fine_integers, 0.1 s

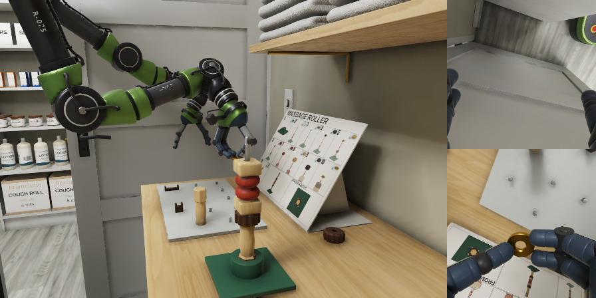R 558 -267 166, 5 -8 -100, -35 93 -9, 15, tips 0 -16 129, 12 16 131, -12 16 131. L 637 241 107, 0 0 -100, -100 0 0, 126, tips 0 75 145, 12 -74 147, -12 -74 147. Base. Camera 141 -995 378, 45 87 -22, 89 -46 -1
55780,-26744,16597,-5554,30556,-1386,1500,0,-1628,12932,1151,1572,13072,-1151,1593,13061,63664,24138,10736,22186,-22223,-27,12610,0,7519,14542,1151,-7410,14652,-1152,-7410,14652,0,0,0

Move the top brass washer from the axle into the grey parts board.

56780,-24643,14607,-5372,30575,-1359,6,0,-1159,12692,1151,1215,12896,-1152,1173,12886,63659,24125,10733,22189,-22225,-12,12610,0,7519,14542,1151,-7410,14652,-1152,-7410,14652,2,9,5
